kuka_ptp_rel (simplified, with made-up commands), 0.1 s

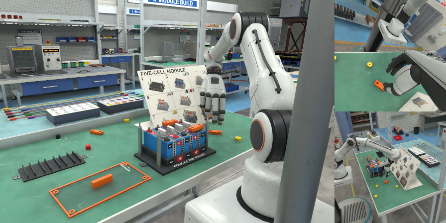R joints 32 43 69 -42 133 142, 510 -273 84, -1 1 -100, -73 69 2, 39, tips 22 36 177, 34 96 178, 9 97 178, -14 57 94, -30 56 84. Torso joints 496. Base. Camera -211 521 438, 77 -56 -30, -58 -81 1

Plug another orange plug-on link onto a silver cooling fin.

PTP_REL {A1 0.13, A2 0.85, A3 -0.53, A4 0.68, A5 -0.63, A6 0.68}
GRIP(39.1)
